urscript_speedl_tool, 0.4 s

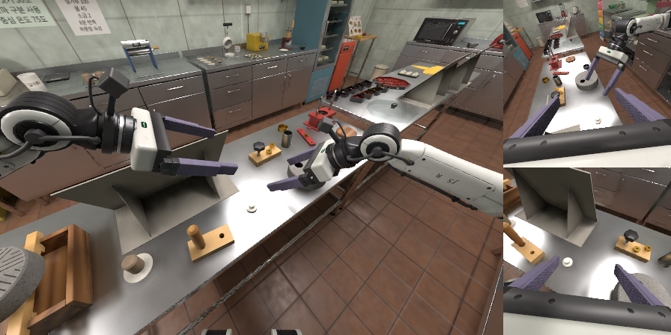R 98 383 361, -59 72 36, 55 3 83, 128. L -75 244 305, 75 51 42, 46 4 -89, 128. Base. Head 0 45. Camera 548, 0 70 71, 100 0 0

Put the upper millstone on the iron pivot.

speedl(in_tool([-0.064, 0.122, -0.033, 0.04, -0.03, -0.03]), a=5) # right
rq_move(0) # right
speedl(in_tool([0.021, 0.015, 0.224, 0.05, 0.35, 0.03]), a=5) # left
rq_move(0) # left
set_base([0.000, 0.000, 0.000])
set_head([0.00, 0.00])
